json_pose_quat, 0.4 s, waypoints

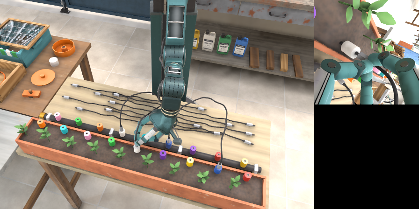R 612 -142 165, 30 -70 -65, -2 -68 73, 0, tips 0 2 143, 10 6 151, -10 6 151. Base. Camera 1106 -78 982, -63 0 -78, 0 100 0
{"arm": {"position": [0.612, -0.142, 0.165], "rotation": [0.394, 0.906, 0.049, 0.145], "gripper": 0.000, "thumb": [0.000, 0.002, 0.143], "index": [0.010, 0.006, 0.151], "middle": [-0.010, 0.006, 0.151]}, "base": [0.000, 0.000, 0.000]}

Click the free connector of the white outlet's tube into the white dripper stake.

{"arm": {"position": [0.611, -0.140, 0.152], "rotation": [0.393, 0.907, 0.050, 0.145], "gripper": 0.050, "thumb": [0.000, 0.023, 0.125], "index": [-0.034, -0.019, 0.098], "middle": [0.033, -0.019, 0.099]}}
